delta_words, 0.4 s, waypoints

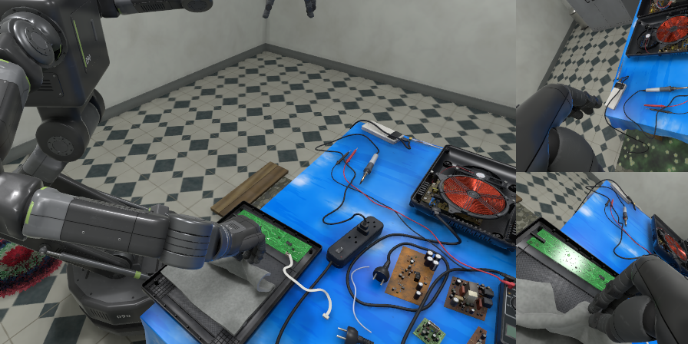R -37 568 431, 9 99 11, 63 -15 77, 0, tips 15 41 125, 22 53 126, 4 51 126, -13 47 122, -27 49 110. L 78 221 924, -1 100 0, -99 -1 -10, 96, tips 15 12 123, 21 -106 124, 4 -106 125, -13 -107 122, -28 -104 102. Camera 667, 0 63 78, 100 0 0

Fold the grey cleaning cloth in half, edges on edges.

R left 25 down 34 near 32 tipaway 4 tipright 4t502521492i498487495m500495497r500500500l500500500 L left 1 near 1 tipaway 0
